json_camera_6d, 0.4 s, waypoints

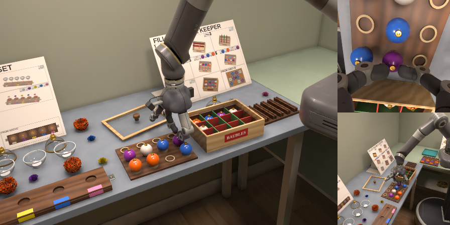R 30 71 1093, 7 87 49, -49 -40 78, 12, tips 0 -19 158, 30 123 158, 0 17 160, -30 125 157. Base. Camera 1455, -7 -87 -49
{"arm": {"position": [0.030, 0.071, 1.093], "rotation": [-0.869, 0.292, -0.398, -0.489, -0.399, 0.775], "gripper": 0.012, "thumb": [0.000, -0.019, 0.158], "index": [0.030, 0.123, 0.158], "middle": [0.000, 0.017, 0.160], "ring": [-0.030, 0.125, 0.157]}, "base": [0.000, 0.000, 0.000]}

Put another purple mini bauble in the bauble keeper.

{"arm": {"position": [0.030, 0.071, 1.093], "rotation": [-0.869, 0.292, -0.398, -0.489, -0.399, 0.775], "gripper": 0.000, "thumb": [0.000, -0.012, 0.158], "index": [0.030, 0.125, 0.157], "middle": [0.000, 0.008, 0.160], "ring": [-0.030, 0.125, 0.157]}, "base": [0.000, 0.000, 0.000]}
